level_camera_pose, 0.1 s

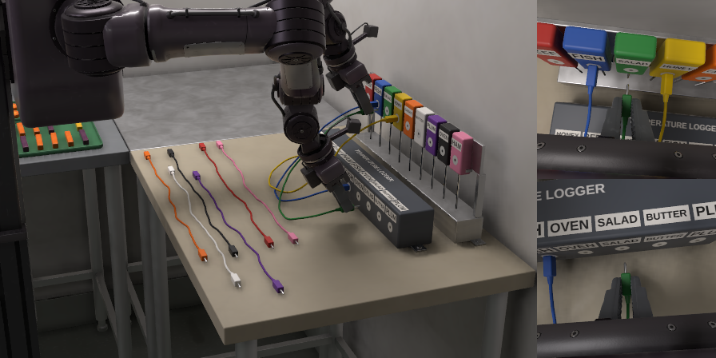R 154 765 1624, 45 88 14, 30 0 -95, 11. L 213 642 1857, 44 88 16, 35 0 -94, 11. Base. Camera 812, 0 40 92, 100 0 0
R539691656545588514530500405011 L553660714544588516535500406011 B500500500

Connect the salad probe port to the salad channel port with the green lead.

R539692656544588515532500405000 L554661714544588515532500405000
